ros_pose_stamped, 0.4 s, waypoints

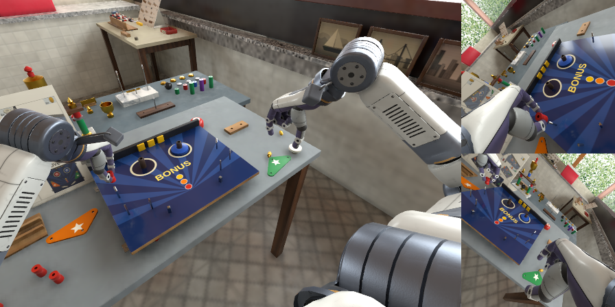R 382 -441 1007, 0 0 -100, 100 10 0, 38, tips 15 11 125, 15 83 126, 6 43 74, -10 40 66, -22 39 60. L 613 -75 932, 0 0 -100, -85 53 0, 3, tips 15 -34 124, 16 -59 125, 7 -45 63, -10 -43 56, -22 -42 51. Base. Head -39 40. Camera 116 -54 1336, 59 -48 -65, -64 -77 0
right_pose: {position: {x: 0.3825, y: -0.4406, z: 1.0067}, orientation: {x: 0.672, y: 0.740, z: -0.001, w: 0.001}}
right_gripper: {position: 0.0375}
right_thumb: {thumb_x: 0.0148, thumb_y: 0.0105, thumb_z: 0.1248}
right_index: {index_x: 0.0147, index_y: 0.0828, index_z: 0.1257}
right_middle: {middle_x: 0.0060, middle_y: 0.0433, middle_z: 0.0742}
right_ring: {ring_x: -0.0097, ring_y: 0.0403, ring_z: 0.0661}
right_little: {little_x: -0.0215, little_y: 0.0392, little_z: 0.0598}
left_pose: {position: {x: 0.6132, y: -0.0745, z: 0.9319}, orientation: {x: -0.486, y: 0.874, z: -0.001, w: 0.001}}
left_gripper: {position: 0.0033}
left_thumb: {thumb_x: 0.0152, thumb_y: -0.0336, thumb_z: 0.1238}
left_index: {index_x: 0.0157, index_y: -0.0591, index_z: 0.1251}
left_middle: {middle_x: 0.0068, middle_y: -0.0448, middle_z: 0.0629}
left_ring: {ring_x: -0.0099, ring_y: -0.0428, ring_z: 0.0557}
left_little: {little_x: -0.0219, little_y: -0.0422, little_z: 0.0507}
base: {forward: 0.0000, left: 0.0000, turn_left: 0.000}
head: {pan: -0.689, tilt: 0.704}

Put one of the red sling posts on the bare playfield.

right_pose: {position: {x: 0.3824, y: -0.4405, z: 1.0068}, orientation: {x: 0.672, y: 0.740, z: -0.001, w: 0.001}}
right_gripper: {position: 0.0376}
right_thumb: {thumb_x: 0.0149, thumb_y: 0.0107, thumb_z: 0.1248}
right_index: {index_x: 0.0147, index_y: 0.0830, index_z: 0.1257}
right_middle: {middle_x: 0.0060, middle_y: 0.0433, middle_z: 0.0743}
right_ring: {ring_x: -0.0098, ring_y: 0.0406, ring_z: 0.0653}
right_little: {little_x: -0.0213, little_y: 0.0392, little_z: 0.0599}
left_pose: {position: {x: 0.5886, y: -0.1161, z: 0.8859}, orientation: {x: -0.501, y: 0.866, z: -0.001, w: 0.001}}
left_gripper: {position: 0.0003}
left_thumb: {thumb_x: 0.0163, thumb_y: -0.0465, thumb_z: 0.1195}
left_index: {index_x: 0.0177, index_y: -0.0463, index_z: 0.1203}
left_middle: {middle_x: 0.0068, middle_y: -0.0448, middle_z: 0.0628}
left_ring: {ring_x: -0.0102, ring_y: -0.0422, ring_z: 0.0560}
left_little: {little_x: -0.0214, little_y: -0.0417, little_z: 0.0510}
